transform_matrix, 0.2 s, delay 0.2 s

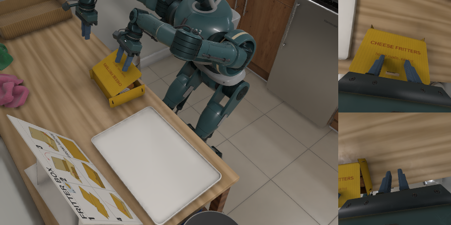R 427 -319 979, 22 -3 -98, 0 -100 3, 18. L 392 -79 957, 46 -4 -89, -9 -100 0, 55. Base. Camera 841 818 1777, -41 -52 -75, -80 60 1
right matrix: 0.976 0.003 0.216 0.427 0.009 -1.000 -0.029 -0.319 0.216 0.031 -0.976 0.979; gripper: 0.018
left matrix: 0.882 -0.086 0.463 0.392 -0.077 -0.996 -0.039 -0.079 0.464 -0.001 -0.886 0.957; gripper: 0.055
base: 0.000 0.000 0.000

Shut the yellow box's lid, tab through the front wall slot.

right matrix: 0.976 0.003 0.216 0.427 0.010 -1.000 -0.029 -0.319 0.216 0.031 -0.976 0.979
left matrix: 0.945 -0.086 0.317 0.385 -0.082 -0.996 -0.024 -0.079 0.318 -0.003 -0.948 0.916
